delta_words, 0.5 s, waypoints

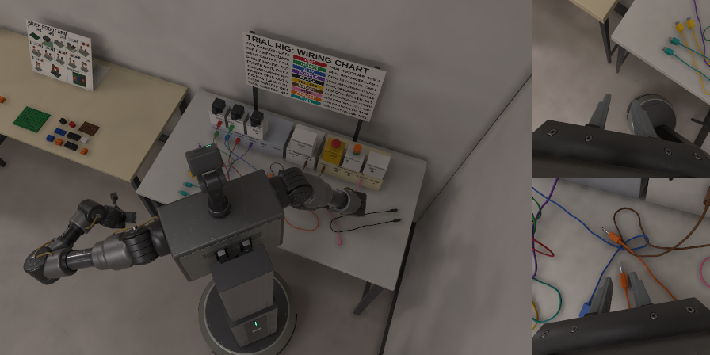R 30 1812 914, -11 87 49, 98 0 22, 31. L -601 1665 712, 1 93 37, 100 0 -4, 36. Base. Camera 1874, -1 88 48, 100 1 0

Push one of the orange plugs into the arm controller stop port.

R down 41 away 2 tipaway 0 L right 0 B500500500
